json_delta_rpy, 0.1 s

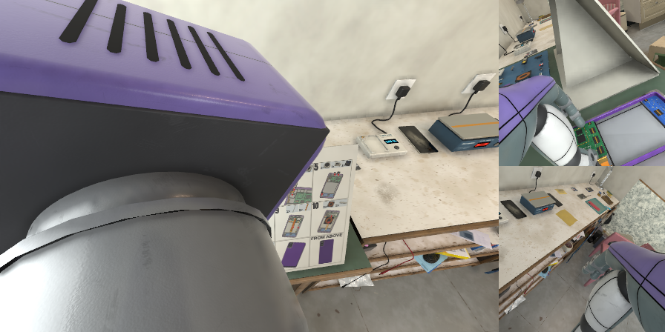R 355 -11 1266, 0 0 -100, 100 0 0, 96, tips 15 -12 123, 21 106 124, 4 106 125, -13 107 122. L -116 401 890, 3 -27 -96, -97 21 -9, 20, tips 15 -22 124, 15 -71 125, 6 -44 69, -10 -41 61. Base. Head 70 50. Camera 66 73 1398, 22 61 -76, 94 -34 0

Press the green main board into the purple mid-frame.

{"left": {"grip": 0.22, "thumb": {"thumb_x": 0.0, "thumb_y": 3.9, "thumb_z": 0.0}, "index": {"index_x": 0.0, "index_y": -3.0, "index_z": 0.0}, "middle": {"middle_x": 0.1, "middle_y": -0.1, "middle_z": 1.5}, "ring": {"ring_x": 0.0, "ring_y": 0.0, "ring_z": 2.0}}}
